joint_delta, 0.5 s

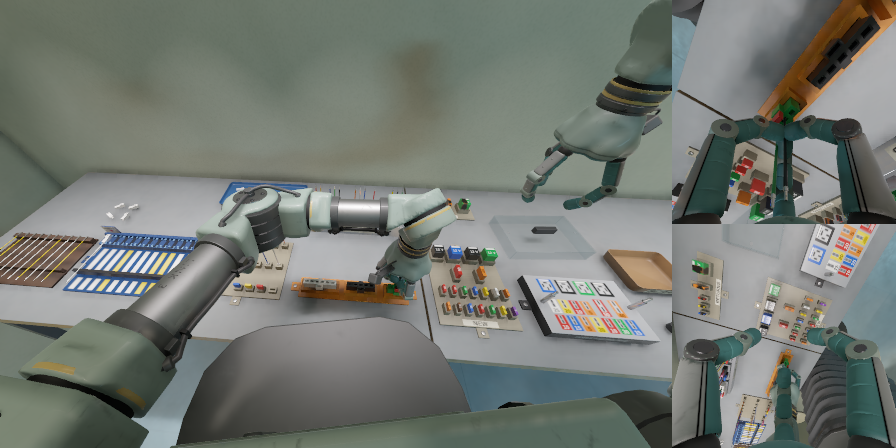R joints 138 70 -119 106 -117 128 10, 396 -428 288, 0 0 -100, -93 36 0, 58, tips 0 -37 146, 32 19 147, -32 18 147. L joints 77 -13 -89 89 -140 113 123, 354 -184 57, 0 -3 -100, 53 85 -2, 0, tips 0 8 131, 6 -3 131, -6 -3 130. Torso joints 313. Base. Camera 103 -11 566, 67 -6 -74, -9 -100 0

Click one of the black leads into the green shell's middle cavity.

R502501501503500501502500t500500500i500500500m500499499 L497501497502498499501515t500508501i508495501m492495502 B500500500
